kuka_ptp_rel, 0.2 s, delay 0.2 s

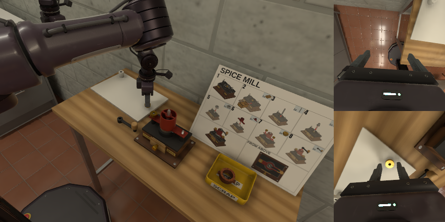R joints 96 23 -126 77 -58 12 16, 549 -161 48, 0 0 -100, -76 -65 0, 42. L joints 124 53 -125 110 -77 16 143, 456 271 213, 0 0 -100, 0 -100 0, 110. Torso joints 816. Base. Camera 41 -599 625, 61 39 -69, 59 -80 7

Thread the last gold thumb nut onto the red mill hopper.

R: PTP_REL {A1 -1.35, A2 -0.39, A3 -0.24, A4 -0.98, A5 0.87, A6 -0.53, A7 -0.26}
